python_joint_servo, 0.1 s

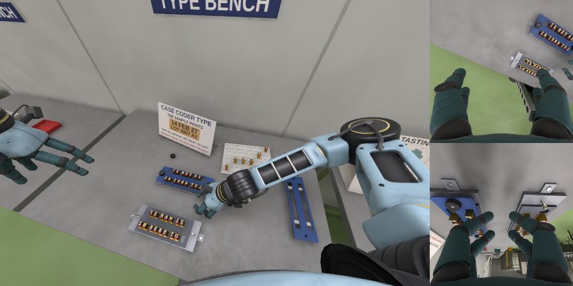R joints 85 41 -117 132 -135 42 129, 329 2 80, 18 52 -84, -93 36 2, 24, tips 19 -20 131, 19 20 131, -19 20 131, -19 -20 131. L joints 122 80 -100 117 -75 106 -51, 382 341 316, 0 0 -100, 0 -100 0, 112, tips 19 66 131, 19 -66 131, -19 -66 131, -19 66 131. Torso joints 781. Base. Camera 131 -12 620, 66 -11 -74, -17 -99 0
right.servo_j([1.484, 0.716, -2.048, 2.303, -2.358, 0.725, 2.260])
right.gripper.move(0.024)
right.move_thumb(0.019, -0.020, 0.131)
right.move_index(0.019, 0.020, 0.131)
right.move_middle(-0.019, 0.020, 0.131)
right.move_ring(-0.019, -0.020, 0.131)
left.servo_j([2.131, 1.392, -1.750, 2.043, -1.308, 1.855, -0.891])
left.gripper.move(0.112)
left.move_thumb(0.019, 0.066, 0.131)
left.move_index(0.019, -0.066, 0.131)
left.move_middle(-0.019, -0.066, 0.131)
left.move_ring(-0.019, 0.066, 0.131)
torso.move(0.781)
base.move(0.000, 0.000, 0.000)

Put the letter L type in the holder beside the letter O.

right.servo_j([1.653, 0.861, -2.180, 2.240, -2.091, 0.568, 1.939])
right.gripper.move(0.025)
right.move_ring(-0.019, -0.019, 0.131)
left.servo_j([2.133, 1.390, -1.749, 2.041, -1.307, 1.858, -0.891])
torso.move(0.780)
